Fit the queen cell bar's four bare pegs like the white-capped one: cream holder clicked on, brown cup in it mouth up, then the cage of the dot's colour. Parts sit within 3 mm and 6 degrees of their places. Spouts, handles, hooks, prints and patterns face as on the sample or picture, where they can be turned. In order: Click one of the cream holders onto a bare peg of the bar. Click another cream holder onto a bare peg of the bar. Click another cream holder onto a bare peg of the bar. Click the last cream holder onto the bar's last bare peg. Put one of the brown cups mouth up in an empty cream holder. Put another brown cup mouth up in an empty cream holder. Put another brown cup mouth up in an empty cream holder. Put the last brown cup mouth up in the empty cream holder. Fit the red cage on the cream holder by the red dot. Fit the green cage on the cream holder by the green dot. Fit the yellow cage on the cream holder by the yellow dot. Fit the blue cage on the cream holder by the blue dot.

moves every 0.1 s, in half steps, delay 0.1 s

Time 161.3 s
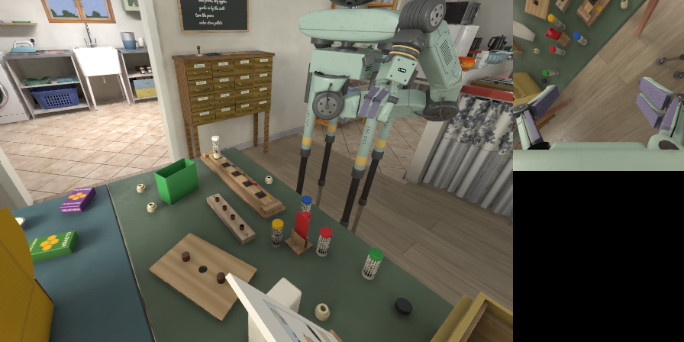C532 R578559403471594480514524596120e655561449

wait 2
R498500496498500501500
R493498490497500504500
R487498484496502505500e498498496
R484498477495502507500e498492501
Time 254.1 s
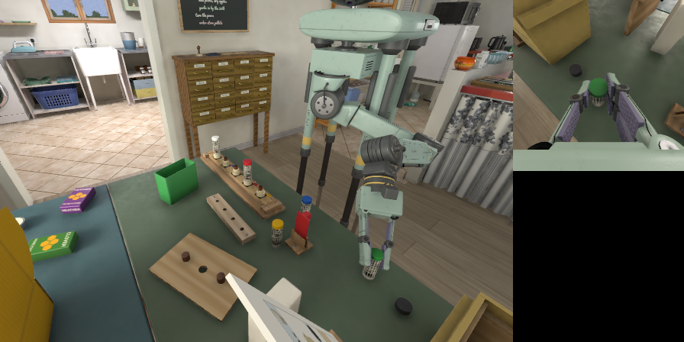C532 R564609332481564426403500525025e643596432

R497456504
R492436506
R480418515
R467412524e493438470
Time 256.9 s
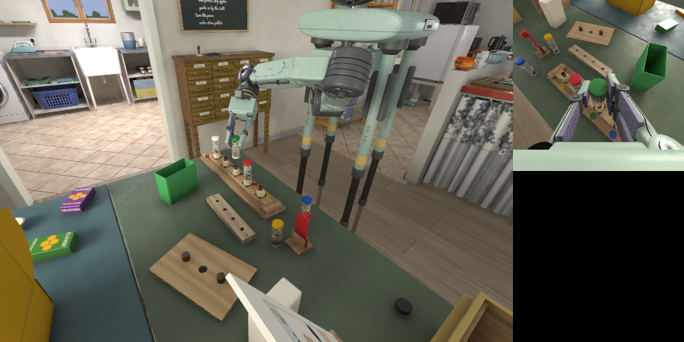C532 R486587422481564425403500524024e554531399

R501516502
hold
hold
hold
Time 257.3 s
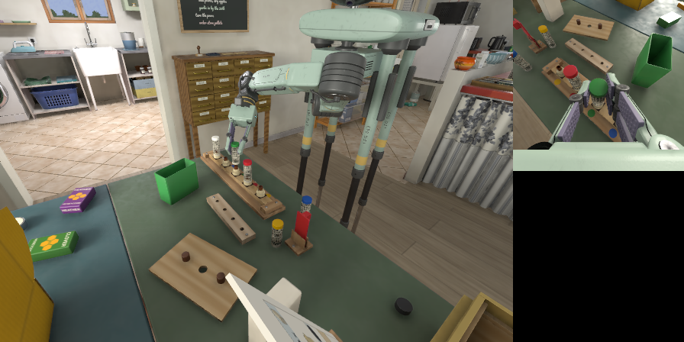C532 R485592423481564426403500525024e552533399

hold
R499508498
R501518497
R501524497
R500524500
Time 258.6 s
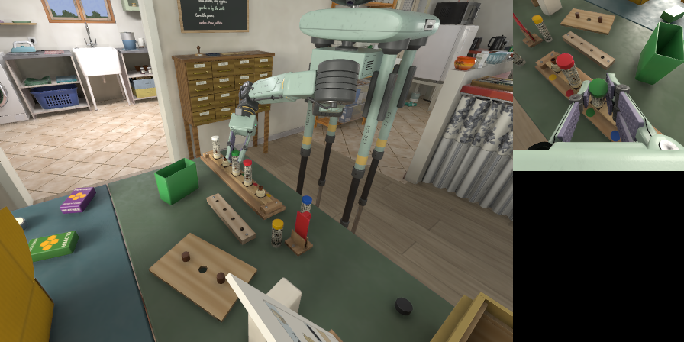C532 R485599422481563425403500524024e549536398

hold
hold
R500502500502500499510
hold
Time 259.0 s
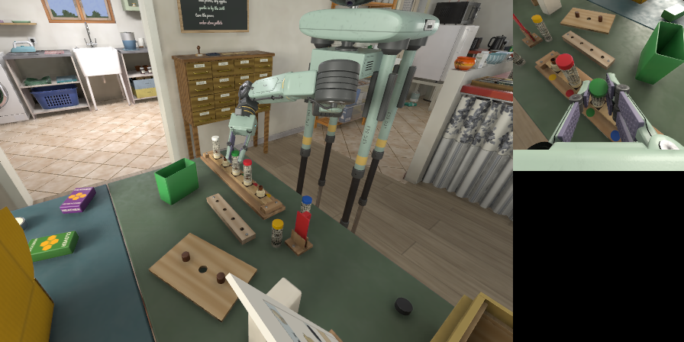C532 R485599422481564425403500524025e549536398

hold
R502500499
R502498499500500500507
R500490500
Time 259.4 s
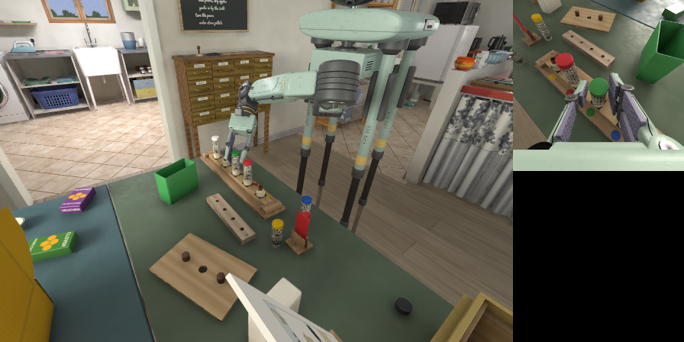C532 R485600422481565426403500524038e550536398

R500478500
R500456500
R502438495
R513438469500496500500
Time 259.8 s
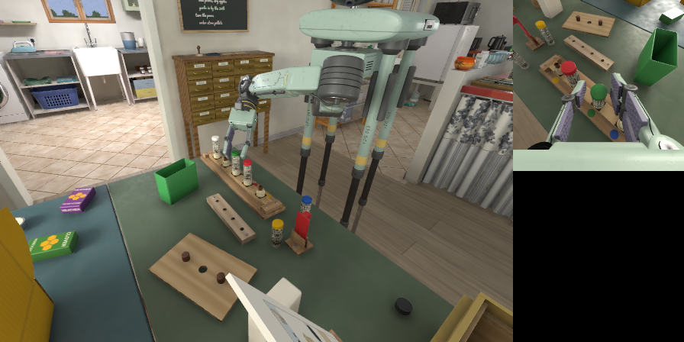C532 R485593422481565426403500525042e552534399

R526454437500492500500
R537478414498490501500
R543494399498488501500
R544504397500484500500
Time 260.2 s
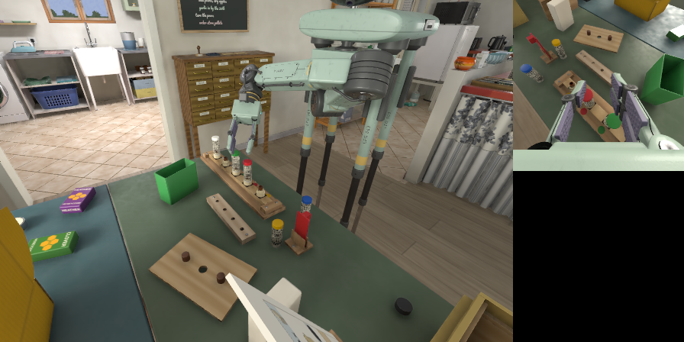C532 R492585406486564425402500518042e572532397

R545504396500482500500
R545504396498482501500
R545504396498480501500
R545506396500480500500
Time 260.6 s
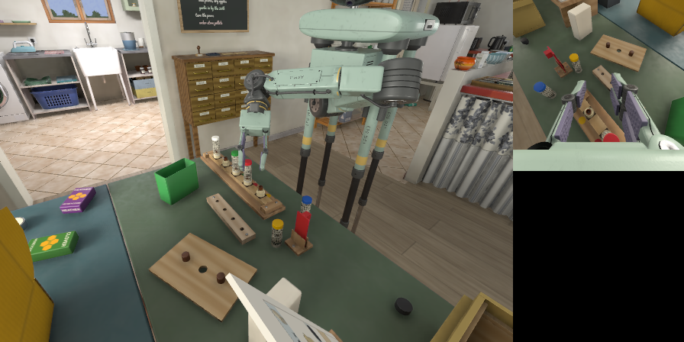C532 R501586386495564424400500506042e584535397

R544506397500482500500
R544510398500484500500
R543514404498486501500
R536524416497490499500
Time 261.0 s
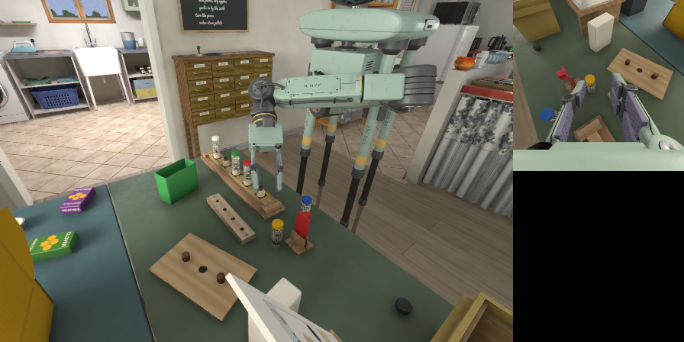C532 R510588365505565424400500493042e595538399

R526532437497494499500
R515532463500496500500
R505524484
R500514496
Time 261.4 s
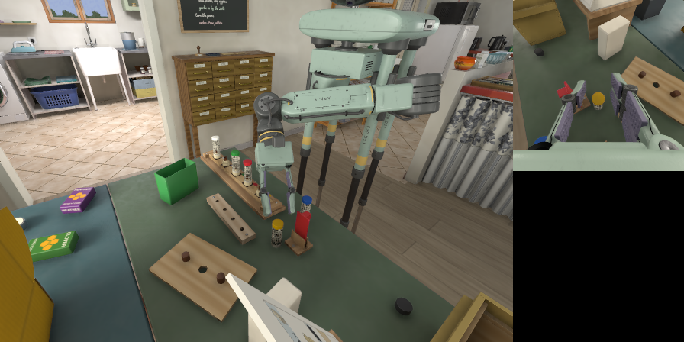C532 R515594353509565424401500489042e599542399

R498506501
hold
hold
hold
R501512502
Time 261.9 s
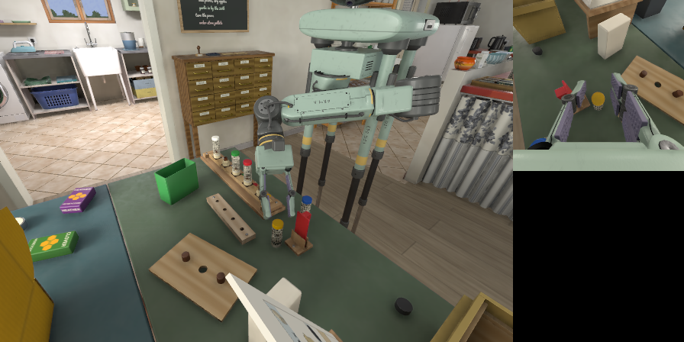C532 R515595353509564424401500489042e599543398

R501526502
R498542501
R498548501
R500550500
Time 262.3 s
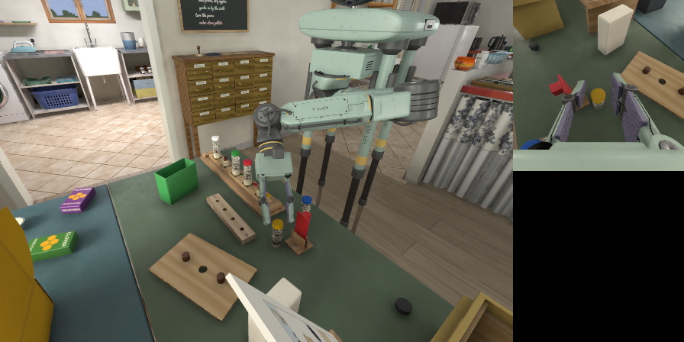C532 R515601353509564424401500489042e599545397

R500540500
R500528500
R500518500
hold
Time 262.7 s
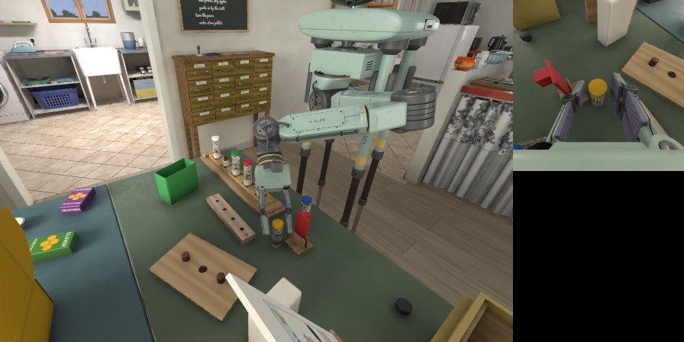C532 R515609353509564424401500489042e598550396

hold
R500500500500500500478
hold
hold
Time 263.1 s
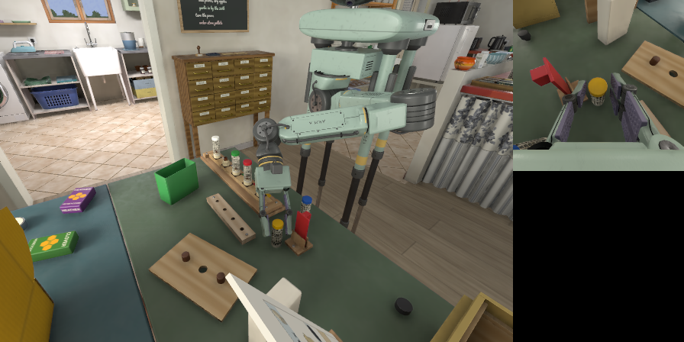C532 R515609353509564424401500489034e598550396

hold
hold
hold
R500500500500500500494
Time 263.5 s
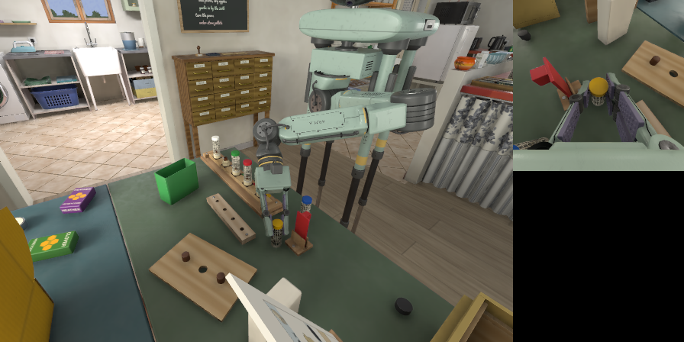C532 R515609353509564424401500489025e598550396

hold
R500498500
R501490502500502500500
R500478504500504500500
R495466521500512500500
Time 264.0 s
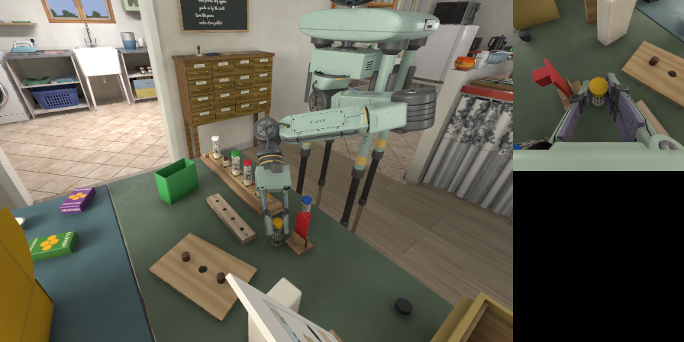C532 R515608353508564424401500490024e598550396

R491460536500524500500
R489462544500532500500
R491470543500536500500
R490478541500540500500
